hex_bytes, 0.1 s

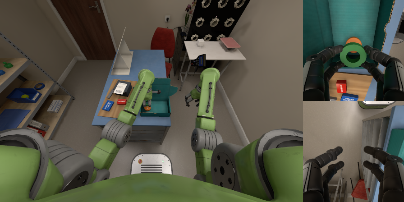R 287 604 370, 0 100 0, -100 0 0, 43, tips 18 -30 146, 18 30 146, -18 30 146, -18 -30 146. L -31 636 397, 0 100 0, -1 0 -100, 39, tips 19 28 146, 18 -27 146, -18 -25 146, -18 23 146. Base. Head 0 57. Camera 1574, 0 84 54, 100 0 0

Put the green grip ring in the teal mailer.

800800800800800800A808008008008008008008008008008008008008007FE8B6800800800CFB7FB7ED7F18008167F880081C7F98007E57FA800800800800800
